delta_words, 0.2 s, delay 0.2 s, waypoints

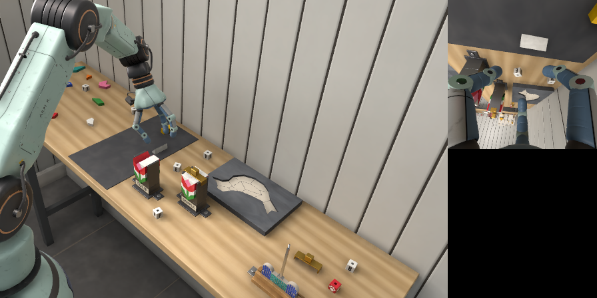R -129 732 1010, 35 88 -32, 87 -18 46, 74, tips 0 -45 146, 39 22 146, -39 22 147. Base. Camera 820, 5 61 79, 100 -8 0

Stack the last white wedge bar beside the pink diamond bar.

R right 2 down 20 away 15 tipaway 2 cw 8 tipright 4 close 1t500500500i500501500m500500500 B500500500
